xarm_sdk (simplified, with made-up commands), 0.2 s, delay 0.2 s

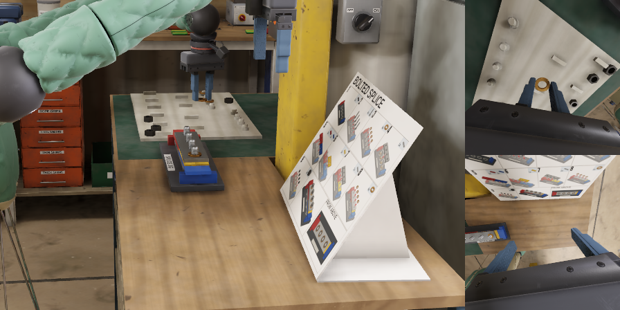R 605 -713 332, 0 0 -100, 0 -100 0, 110. L 668 23 89, 0 0 -100, -98 -20 0, 29. Camera 164 -1978 581, 27 91 -30, 96 -28 3
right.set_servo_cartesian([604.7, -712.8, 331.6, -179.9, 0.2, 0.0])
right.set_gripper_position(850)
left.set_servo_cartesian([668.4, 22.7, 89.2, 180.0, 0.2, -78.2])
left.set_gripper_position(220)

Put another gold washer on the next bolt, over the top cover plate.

right.set_servo_cartesian([604.7, -712.8, 331.4, -180.0, 0.2, 0.0])
left.set_servo_cartesian([638.4, -75.1, 96.6, 180.0, 0.0, -73.1])
left.set_gripper_position(147)
